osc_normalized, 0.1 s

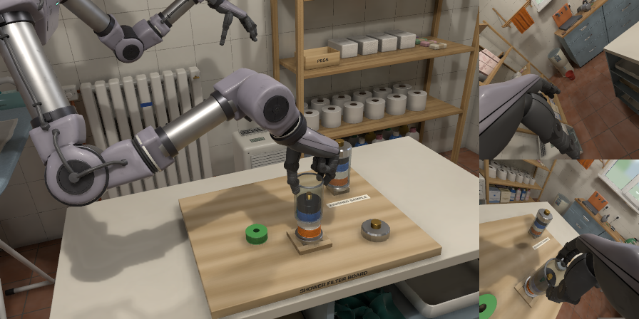R 504 -355 170, -1 -1 -100, 97 26 -1, 51, tips 14 14 124, 23 80 125, 5 79 125, -12 42 56, -28 40 51. L 592 425 295, 0 0 -100, -100 0 0, 96, tips 15 12 123, 26 -105 124, 5 -106 125, -16 -106 122, -40 -102 103. Base. Camera 212 -986 593, 21 86 -47, 96 -28 -8

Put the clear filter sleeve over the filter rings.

[0.001, -0.001, -0.055, 0.000, 0.000, 0.000, 0.26, 0.000, 0.000, 0.000, 0.000, 0.000, 0.000, 0.000, 0.000, 0.000, 0.000, 0.000, 0.000, 0.000, 0.000, 0.000, 0.000, 0.000, 0.000, 0.000, 0.000, 0.000, -1.00, 0.000, 0.000, 0.000, 0.000, 0.000, 0.000, 0.000, 0.000, 0.000, 0.000, 0.000, 0.000, 0.000, 0.000, 0.000, 0.000, 0.000, 0.000]
